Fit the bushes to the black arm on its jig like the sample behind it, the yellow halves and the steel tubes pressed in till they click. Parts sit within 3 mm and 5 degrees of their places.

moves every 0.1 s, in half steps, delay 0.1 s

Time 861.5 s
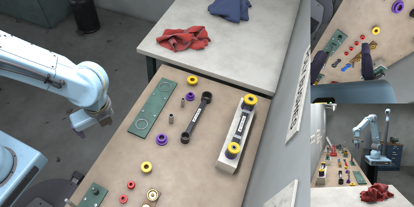C553 R460649341503599511588492547072e391553329

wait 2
R500504503501502501500
R500510506503506503500
R501516508506510505500
R501522511509514508500e519508509
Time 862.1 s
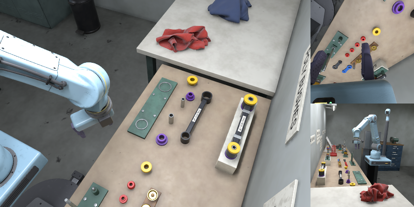C553 R461650342502599512589492545072e391554329

R501528514509518511500e525512514
R503532518511522512500e531514517
R503536521511526512500e534516516
R504542522511530515500e538520520
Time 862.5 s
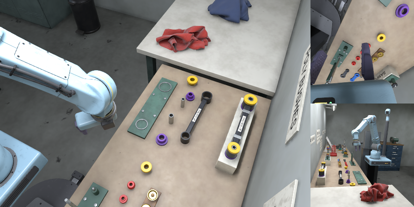C553 R461656345497598520595497530072e397556331

R504546522511532515500e540524524
R507548525511534515500e540526530
R509550526511538515500e542530534
R513552525511542515500e543534538
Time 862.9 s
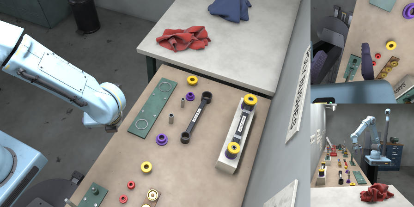C553 R462667351492595529600507506072e405561337

R516554522509544514500e542536543
R518556519507546514500e540540549
R521556519504546511500e539544553
R525554514502546507500e532544555
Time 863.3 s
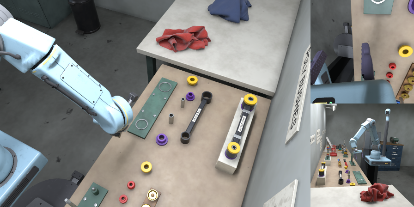C553 R466679355493593537595518473072e414569346

R526554510500548506500e529546558
R530550505500546503500e525548559
R533546502499546499500e521550561
R535542496497544495500e514550563
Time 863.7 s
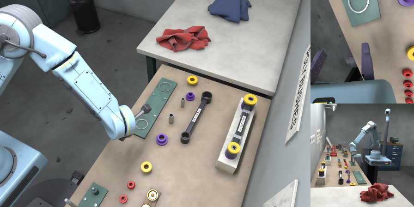C553 R472690357504592538579521442072e421579359

R537536495497540492500e509550562
R538530493495538490500e505550561
R539524492495536488500e501548557
R538516491496534486500e498546554
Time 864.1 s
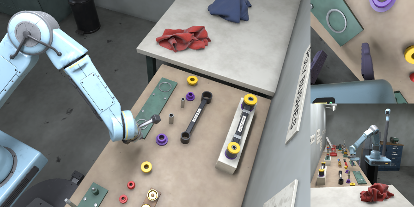C553 R480697356520593532559515421072e423590372

R538510491496530483500e493544553
R535504494496526483500e492542549
R532500494496522483500e490538545
R529496494498518485500e490536539
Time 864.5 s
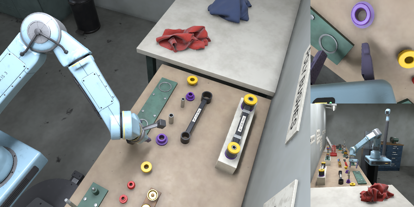C553 R488699355536590523542507409072e422600383

R527494497498516485500e489532533
R523492499499512486500e489526528
R517492499499510489500e490522523
R514494499499508492500e494516516
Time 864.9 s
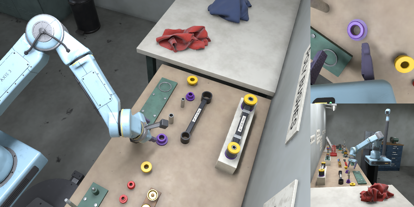C553 R493697354548586518532502405072e420607391

R510494501498504493500e495512512
R506498500498502496500
hold
hold
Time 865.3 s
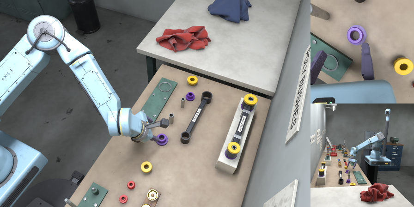C553 R495696354552584515529500404072e419609393

R500500500502500494476
R501498501505500488500
R501498501506500484500
R503498500506500478500
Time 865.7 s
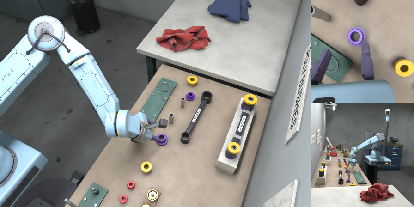C553 R495696354557580517529500404055e419610394

R504498501508500473500
R504496501508500470500
R504496501508500473500
R504496501507500477500
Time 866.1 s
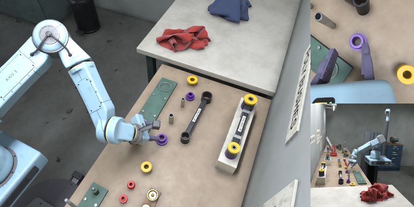C553 R496695354571567522529500404048e418616397

R503498500505500483500
R500498500503500487500
hold
R500500500
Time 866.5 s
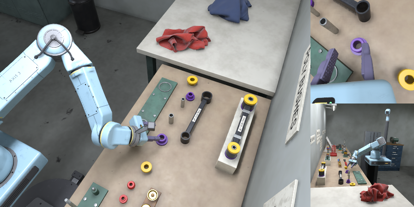C553 R497695354579557524529500404048e419621399

hold
hold
R513512501
R524526503
R529540504
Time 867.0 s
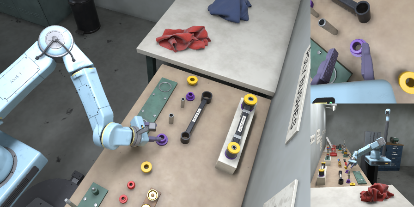C553 R498697354579557524529500404048e419622399

R524546503e517548499
R514540502e507544507
R503528505500500500494e501530508
R498514506e498514506
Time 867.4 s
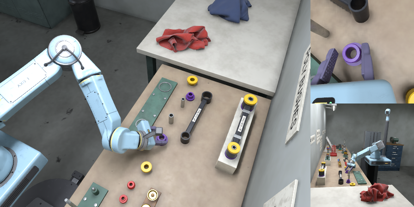C553 R503705355578557524529500404048e422631399

R499504504e497502503
Re497498503
hold
hold
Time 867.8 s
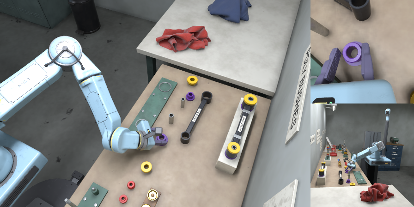C553 R502706356579557524529500404042e422633400

R500502500500500500460
R500500500500500500460
R500500500500500500460
hold
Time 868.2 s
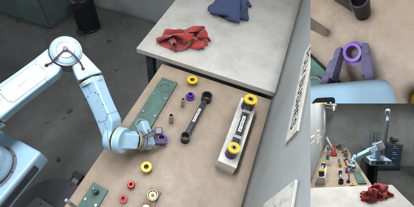C553 R502706356579557524529500404034e422633400

hold
hold
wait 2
R500482500
R500462503
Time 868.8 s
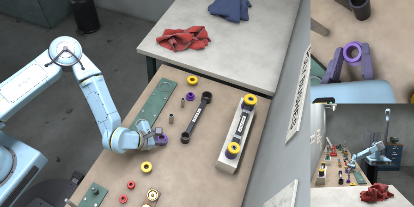C553 R502706356579557524529500404034e422633400

R501440514500496500500
R503428530500494500500
R505440558500490500500
R508462585500488500500
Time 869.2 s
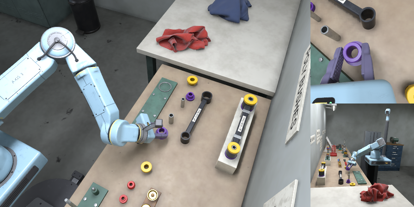C553 R503695359578557525531500405034e419622399

R509484599500488500500e458492530
R508496600500488500500
R508504600500488500500
R509506601501488499500
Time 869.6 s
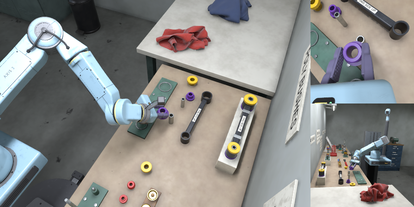C553 R504690379575557532540500408034e410618405

R509506601500488500500
R508506600500488500500
R509506599500490500500e480516517
R508512600500488500500
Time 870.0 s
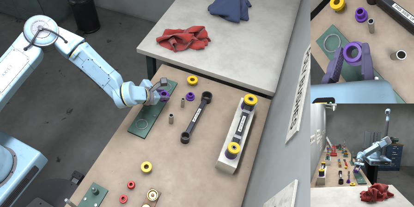C553 R506691401572557539547500412034e405619408

R506520590500488500500
R506526575501490499500
R504532549501492499500
R500530521
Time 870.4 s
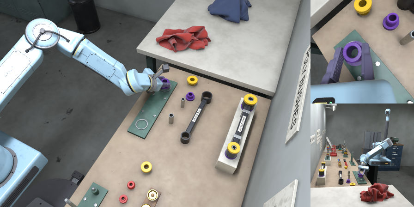C553 R508695420569557544554500416034e403624411

R500516506500498500500
hold
R501500499
hold
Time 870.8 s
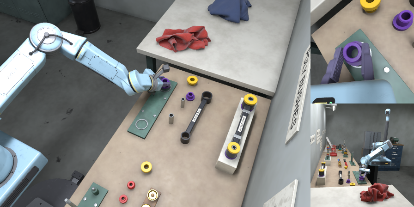C553 R508699423568557546556500417034e404628412

R500502500
R501510499
R501518499
R501518499
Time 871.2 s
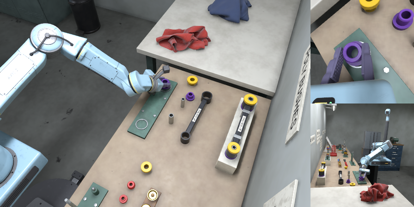C553 R508701423568557546556500417034e404629412

R501516499
R501516499
R501518499
hold
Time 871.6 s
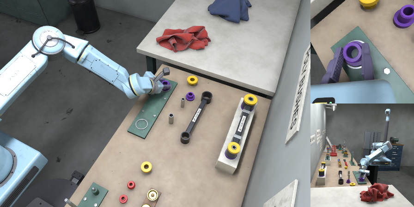C553 R508703423568556547556500417034e405631412

R501518499497500503500
R501516499
hold
R501514499
R500508500
R500504500497500503512
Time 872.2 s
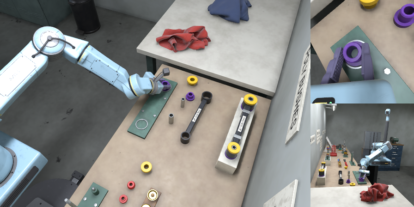C553 R508703423568556547556500417034e405632412

R500502500
hold
hold
hold
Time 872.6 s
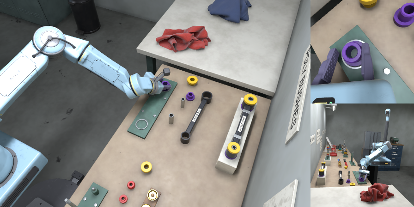C553 R508704423568557546556500417046e405631412

hold
R501480499500502500500e496492502
R505462494500506500500
R522458482500522500500
R541466472500540500494
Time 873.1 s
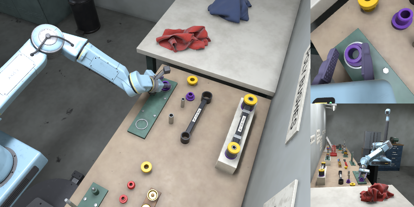C553 R509699423569557545555500416046e404629412

R550476467500550500500
R554486463499554499500
R553492461499552499500
R547496464501548499500
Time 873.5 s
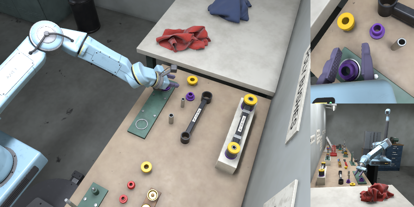C553 R519694416580557519524500403040e407624409

R542500468501544499500
R535506475500536500500
R523510483500526500500e535506472
R512512489499518499500
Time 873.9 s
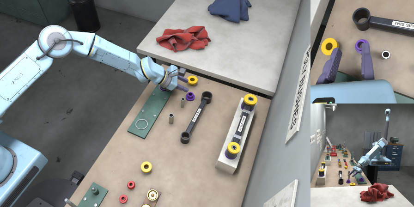C553 R528694409582557493492500400040e416624402

R504508496499510499500
hold
hold
hold
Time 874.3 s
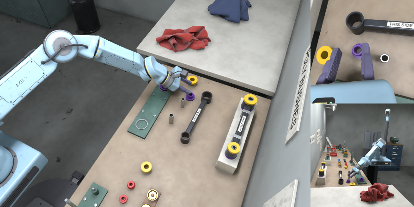C553 R530696407582556486483500401040e419625400

R506514500
R513528498
R514540496
R510540498
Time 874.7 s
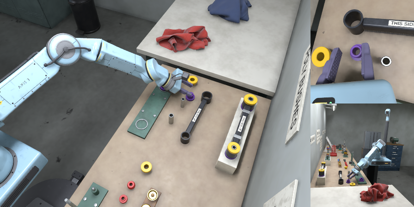C553 R531700407582556486483500401040e421628399

R507536501
R503524503500500500494
R500512506
R500502506
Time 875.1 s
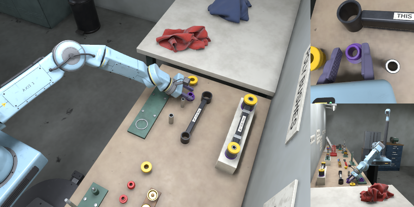C553 R532706408582556486483500401036e423635399

hold
hold
R500500500500500500466
hold
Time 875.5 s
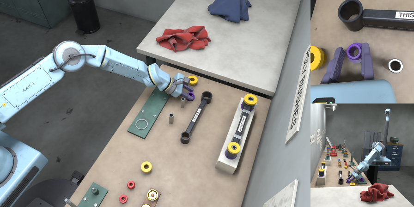C553 R533706408582556486483500401032e423635399

hold
hold
hold
hold
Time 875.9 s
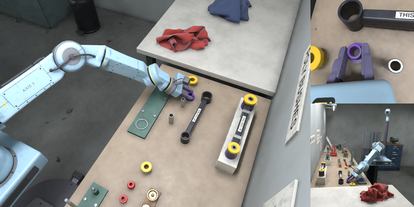C553 R533706408582556486483500401026e423635399

R500482500
R499462499500498500500
R490438494500492500500
R477430487500486500500
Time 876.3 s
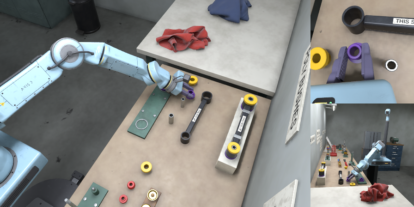C553 R532701408582556487484500401026e423632399

R460444476500484500500
R448472465499484501500
R442492460499482501500
R438500456500482500500
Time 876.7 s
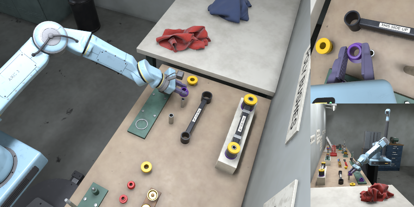C553 R523691402582556497497499400026e412622405

R435506453500482500500
R429510451500480500500
R424512447500478500500
R423512448500478500500
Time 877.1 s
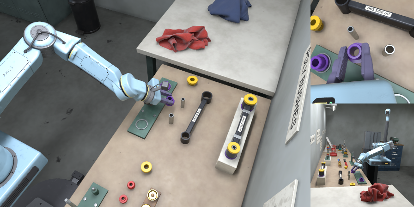C553 R508692392582557509512499401026e398630415

R420512445501478501500
R422514447501478501500
R424520447500478500500
R435524456500480500500
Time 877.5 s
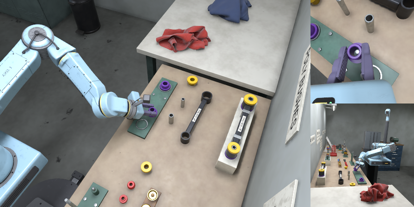C553 R491694380579556523528500404026e394634418

R454526467501484501500
R473526482501490501500
R490518494
R499508499
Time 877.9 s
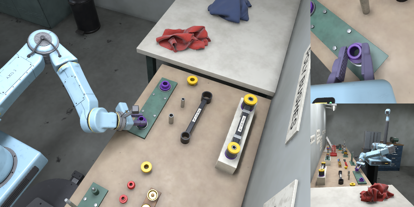C553 R482699374577556531537500407026e396639418

hold
hold
R499510501
R499518501
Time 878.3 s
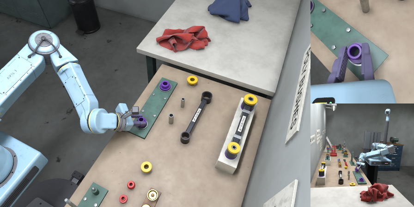C553 R482699374577556531537500407026e396640418

R499520501
R500516500e497524503
R501514501e497520503
R501516501
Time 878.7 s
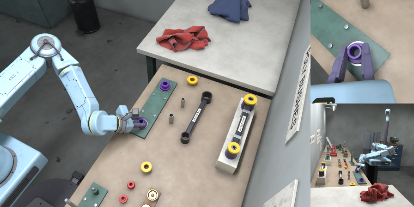C553 R482703374577556531537500407026e396644418

R500518500
hold
R500514500497500503500
hold
hold
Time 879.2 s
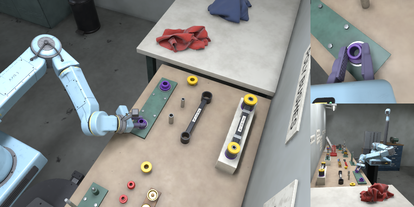C553 R482703374577555531537500407026e396645418

R500508500
R499504501497500503512
R499502501
hold
hold
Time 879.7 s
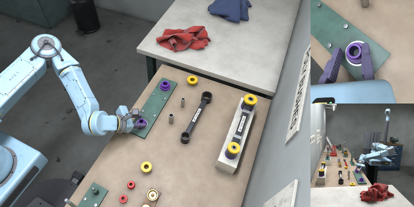C553 R482703374577556530537499407038e396645418

hold
hold
R500480500
R507460498500496500500
R538456502500484503500
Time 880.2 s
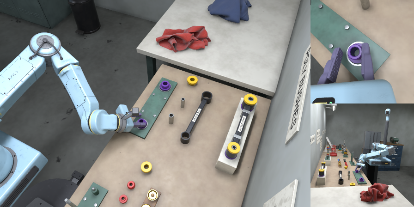C553 R482701374577557530537499407038e396643418

R576464508498472506495e571462459
R597474511496466507500e589480445
R603482514496464507500e588486439
R606488513496464507500e591494431
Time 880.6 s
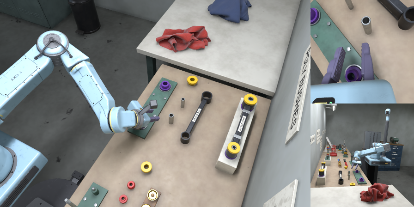C553 R498694376567560544555499417033e409636410

R606488513496464504500e586500427
R600488511496466504500e580506424
R596492510496468504500e575514422
R586494509496470504500e567518421
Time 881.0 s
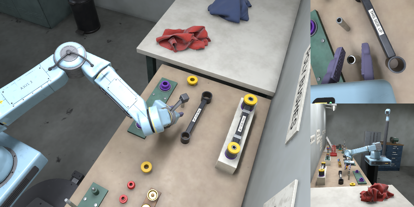C553 R521692379550565557575500434033e427635395

R577498509496472502500e562528421
R563504507496476502500
R540512506499482501500
R521514503499490501500
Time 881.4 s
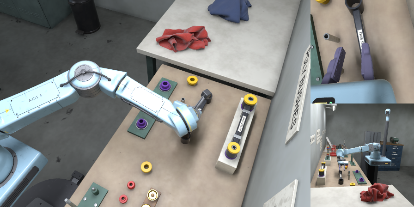C553 R536692381537568563586500450033e441641378

R509510502500496500500
hold
hold
R505514510
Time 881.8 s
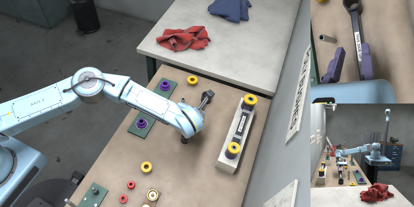C553 R537693381535568564588500452033e444643373

R510530519
R513546522
R511548518
R504540511
